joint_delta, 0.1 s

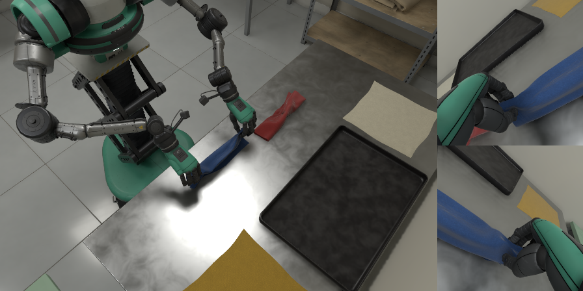R joints 61 41 -75 97 27 -62 64, 572 -131 59, 9 0 -100, 100 1 9, 3, tips 16 41 123, 21 59 125, 4 59 124, -12 55 122, -28 57 109. L joints 43 32 -51 96 18 -68 50, 574 118 60, 9 -2 -100, -100 0 -9, 3, tips 16 -41 122, 21 -58 124, 4 -61 124, -12 -57 121, -28 -59 109. Torso joints 290. Base. Camera 1022 -481 1042, -39 42 -82, 73 68 0

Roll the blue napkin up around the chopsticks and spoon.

R483510497521481499517497t500505498i500495498m500499500r500500500l500501500 L479511498520487503513497t500497499i500503499m500500500r500500500l500499500 B500500500
